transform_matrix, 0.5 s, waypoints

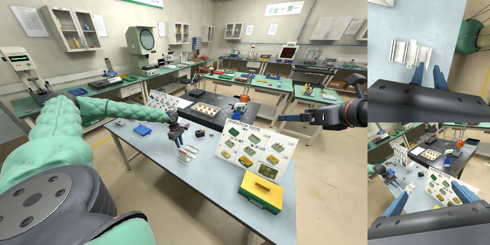R 673 -60 526, 56 63 -54, 76 -65 4, 110. L 608 420 153, -1 -30 -95, -100 2 0, 24. Base. Camera 134 55 757, 67 47 -57, 57 -82 0
right matrix: 0.326 0.762 0.560 0.673 0.434 -0.647 0.627 -0.060 0.840 0.039 -0.541 0.526; gripper: 0.110
left matrix: -0.018 -1.000 -0.007 0.608 -0.952 0.019 -0.304 0.420 0.304 0.002 -0.953 0.153; gripper: 0.024
base: 0.000 0.000 0.000

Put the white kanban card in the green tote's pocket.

right matrix: 0.325 0.762 0.560 0.673 0.433 -0.647 0.628 -0.060 0.841 0.039 -0.540 0.526
left matrix: -0.012 -1.000 -0.005 0.608 -0.954 0.013 -0.301 0.400 0.301 0.001 -0.954 0.095
